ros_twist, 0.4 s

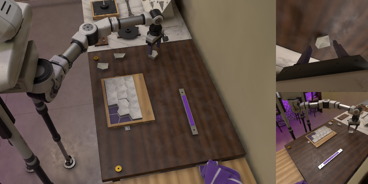R 767 424 53, 0 -1 -100, -69 -73 0, 69. Base. Camera 574 -752 1154, 5 62 -78, 100 -8 0

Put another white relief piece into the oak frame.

twist: {linear: {x: 0.001, y: 0.001, z: -0.001}, angular: {x: 0.00, y: 0.00, z: 0.00}}
gripper: {position: 0.069}
cmd_vel: {linear: {x: 0.000, y: 0.000}, angular: {z: 0.000}}
